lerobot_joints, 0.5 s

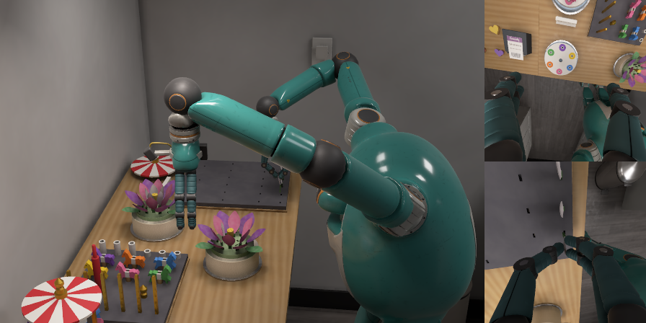R joints 106 110 -106 127 -76 79 39, 283 -404 102, -15 1 -99, -98 10 15, 0, tips 0 -10 146, 12 7 148, -12 8 147. L joints 141 67 -109 52 -60 114 -79, 489 375 440, 0 1 -100, 0 -100 -1, 126, tips 0 75 145, 12 -74 147, -12 -74 147. Torso joints 474. Base. Camera 344 1600 1148, 2 -89 -45, -100 -2 -2
{"right_j1.pos": 106.3, "right_j2.pos": 110.4, "right_j3.pos": -105.6, "right_j4.pos": 127.3, "right_j5.pos": -76.4, "right_j6.pos": 79.4, "right_j7.pos": 39.1, "right_grip.pos": 0, "right_thumb_x.pos": 0.0, "right_thumb_y.pos": -9.9, "right_thumb_z.pos": 145.9, "right_index_x.pos": 11.5, "right_index_y.pos": 6.7, "right_index_z.pos": 147.5, "right_middle_x.pos": -11.5, "right_middle_y.pos": 8.1, "right_middle_z.pos": 147.2, "left_j1.pos": 141.0, "left_j2.pos": 67.3, "left_j3.pos": -109.2, "left_j4.pos": 52.3, "left_j5.pos": -59.6, "left_j6.pos": 114.0, "left_j7.pos": -78.7, "left_grip.pos": 100, "left_thumb_x.pos": 0.0, "left_thumb_y.pos": 75.1, "left_thumb_z.pos": 145.4, "left_index_x.pos": 11.5, "left_index_y.pos": -74.1, "left_index_z.pos": 146.5, "left_middle_x.pos": -11.5, "left_middle_y.pos": -74.1, "left_middle_z.pos": 146.5, "t1.pos": 473.8, "forward.pos": 0.0, "left.pos": 0.0, "turn_left.pos": 0.0}

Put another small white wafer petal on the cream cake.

{"right_j1.pos": 120.6, "right_j2.pos": 105.0, "right_j3.pos": -100.3, "right_j4.pos": 127.4, "right_j5.pos": -66.7, "right_j6.pos": 91.8, "right_j7.pos": 40.6, "right_grip.pos": 0, "right_thumb_x.pos": 0.0, "right_thumb_y.pos": -4.3, "right_thumb_z.pos": 143.8, "right_index_x.pos": 11.5, "right_index_y.pos": 1.5, "right_index_z.pos": 145.6, "right_middle_x.pos": -11.5, "right_middle_y.pos": 4.1, "right_middle_z.pos": 145.9, "left_j1.pos": 140.8, "left_j2.pos": 67.2, "left_j3.pos": -109.2, "left_j4.pos": 51.9, "left_j5.pos": -59.6, "left_j6.pos": 113.9, "left_j7.pos": -79.0, "left_grip.pos": 100, "left_thumb_x.pos": 0.0, "left_thumb_y.pos": 75.1, "left_thumb_z.pos": 145.4, "left_index_x.pos": 11.5, "left_index_y.pos": -74.1, "left_index_z.pos": 146.5, "left_middle_x.pos": -11.5, "left_middle_y.pos": -74.1, "left_middle_z.pos": 146.5, "t1.pos": 474.0, "forward.pos": 0.0, "left.pos": 0.2, "turn_left.pos": 0.0}
